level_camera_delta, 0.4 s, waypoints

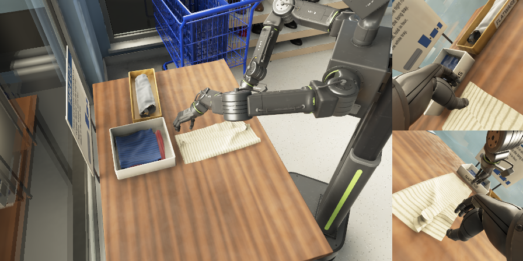R 155 1035 1061, 2 100 -8, -90 -2 -44, 40, tips 13 13 104, 18 66 106, 3 66 106, -11 66 102, -23 68 92. L -84 1035 971, -6 100 -6, 100 5 -6, 38, tips 13 -14 105, 17 -64 106, 3 -65 105, -10 -65 102, -23 -67 92. Base. Camera 1906, -2 74 68, 100 3 0

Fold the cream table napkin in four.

R495516500508496505500t500501500i500500500m500500500r500500500l499499501 L486519514498464496499t500500500i500500500m500500500l500500500 B500500500
